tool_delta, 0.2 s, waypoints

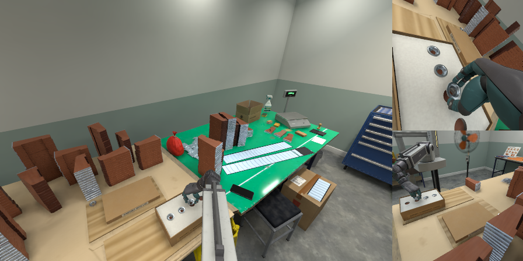R -35 795 603, -3 100 0, -97 -3 26, 35, tips 14 19 122, 24 69 123, 6 68 122, -8 28 64, -17 31 56. Base. Camera 904, 0 48 88, 100 0 0

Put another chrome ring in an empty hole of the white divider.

R497491503501500500486t502513497i499493499m501496499r500500499l501500501 B500500500
